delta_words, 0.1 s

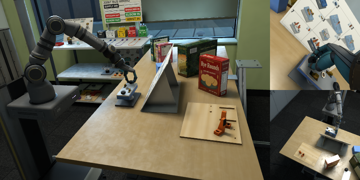R -71 491 1214, -2 100 1, 97 2 -24, 18, tips 12 24 104, 21 54 105, 5 55 105. Base. Camera 586, -4 41 91, 100 9 0

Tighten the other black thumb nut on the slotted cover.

R left 1 away 1 tipnear 1 cw 36 tipright 1 close 15t502515495i498492498m500494497 B500500500
